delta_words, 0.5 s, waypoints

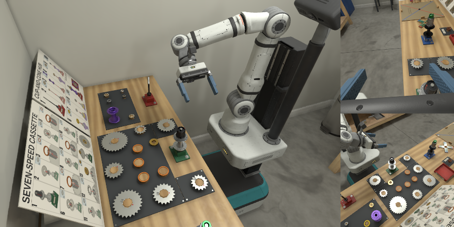R 129 495 677, 35 50 -79, -92 3 -39, 110. Camera 762, 2 66 75, 100 -3 0

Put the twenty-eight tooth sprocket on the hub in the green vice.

R left 19 down 79 away 34 tipaway 18 ccw 6 tipleft 9 close 15
